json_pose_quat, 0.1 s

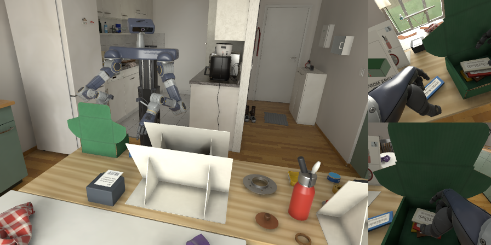R 608 3 121, 15 52 -84, 96 -26 0, 40, tips 15 12 124, 15 89 125, 6 44 66, -10 42 58, -22 41 53. L 562 202 108, 1 -31 -95, -100 -9 2, 51, tips 15 -2 125, 15 -92 126, 6 -44 74, -10 -40 66, -21 -39 60. Base. Camera 1740 725 687, -91 -20 -36, -23 97 3
{"right": {"position": [0.608, 0.003, 0.121], "rotation": [0.171, -0.762, -0.582, -0.227], "gripper": 0.040, "thumb": [0.015, 0.012, 0.124], "index": [0.015, 0.089, 0.125], "middle": [0.006, 0.044, 0.066], "ring": [-0.010, 0.042, 0.058], "little": [-0.022, 0.041, 0.053]}, "left": {"position": [0.562, 0.202, 0.108], "rotation": [0.115, 0.731, -0.664, 0.110], "gripper": 0.051, "thumb": [0.015, -0.002, 0.125], "index": [0.015, -0.092, 0.126], "middle": [0.006, -0.044, 0.074], "ring": [-0.010, -0.040, 0.066], "little": [-0.021, -0.039, 0.060]}, "base": [0.000, 0.000, 0.000]}

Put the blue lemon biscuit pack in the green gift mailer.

{"right": {"position": [0.577, 0.004, 0.138], "rotation": [0.172, -0.762, -0.583, -0.226], "gripper": 0.042, "thumb": [0.015, 0.007, 0.124], "index": [0.015, 0.086, 0.125], "middle": [0.006, 0.043, 0.072], "ring": [-0.010, 0.041, 0.063], "little": [-0.021, 0.039, 0.057]}, "left": {"position": [0.579, 0.217, 0.095], "rotation": [0.090, 0.776, -0.615, 0.102], "thumb": [0.015, -0.001, 0.125], "middle": [0.006, -0.044, 0.073], "little": [-0.021, -0.039, 0.059]}}
